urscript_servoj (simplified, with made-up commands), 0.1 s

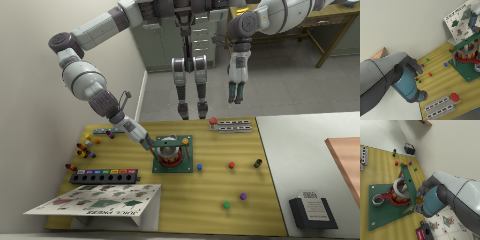R joints 91 54 -91 98 90 -49 -5, 711 -204 232, -1 -1 -100, 68 74 -1, 17, tips 22 40 152, 33 81 153, 9 74 154. L joints 114 64 -103 133 62 -74 74, 548 205 350, 1 0 -100, -100 1 -1, 59, tips 21 -18 153, 34 -98 155, 9 -98 155. Torso joints 571. Base. Camera 1045 54 899, -55 -12 -82, -2 99 -13
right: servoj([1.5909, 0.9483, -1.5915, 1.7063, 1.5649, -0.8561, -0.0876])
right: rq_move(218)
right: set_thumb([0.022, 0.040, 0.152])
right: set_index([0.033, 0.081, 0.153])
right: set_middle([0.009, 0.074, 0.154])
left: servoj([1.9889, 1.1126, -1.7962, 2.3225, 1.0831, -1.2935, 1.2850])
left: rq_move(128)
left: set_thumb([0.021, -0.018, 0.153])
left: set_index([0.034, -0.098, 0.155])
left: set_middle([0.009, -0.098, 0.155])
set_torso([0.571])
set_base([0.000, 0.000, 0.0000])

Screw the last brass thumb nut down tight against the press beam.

right: servoj([1.6110, 0.9591, -1.6226, 1.7971, 1.2812, -0.8681, 0.3877])
right: rq_move(250)
right: set_thumb([0.024, 0.064, 0.144])
right: set_index([0.032, 0.075, 0.151])
right: set_middle([0.008, 0.060, 0.148])
left: servoj([1.9890, 1.1144, -1.7962, 2.3224, 1.0828, -1.2925, 1.2835])
left: set_middle([0.009, -0.097, 0.155])
set_base([0.000, 0.000, 0.0003])
